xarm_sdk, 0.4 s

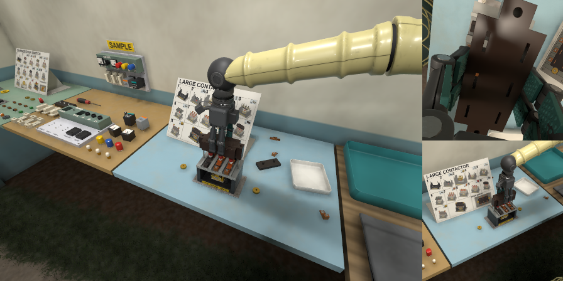R 629 141 185, 1 0 -100, 99 -14 1, 60. Base. Camera 133 25 580, 76 23 -60, 29 -96 0
arm.set_servo_cartesian([629.1, 141.2, 184.9, 179.6, 0.1, 81.9])
arm.set_gripper_position(454)
base.move(0.0, 0.0, 0.0)

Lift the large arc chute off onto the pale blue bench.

arm.set_servo_cartesian([631.4, 163.2, 223.0, 179.6, 0.1, 81.9])
arm.set_gripper_position(394)
base.move(0.3, 0.0, 0.0)
